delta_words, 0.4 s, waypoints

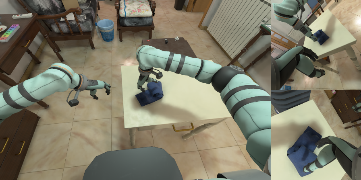R 85 493 354, 60 78 16, -76 63 -19, 74, tips 13 -4 104, 18 83 105, 3 82 105. L -149 458 274, 0 100 0, -84 0 -54, 40, tips 12 -13 105, 18 -66 106, 3 -66 105. Base. Head -6 49. Camera 1354, 1 83 55, 100 -1 0

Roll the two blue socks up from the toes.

R right 20 up 18 away 3 tipnear 7 cw 2 tipleft 30 close 1t500500500i500499500m500500500 L right 1 tipaway 0 open 1t500500501i500500500m500500500 B500501500
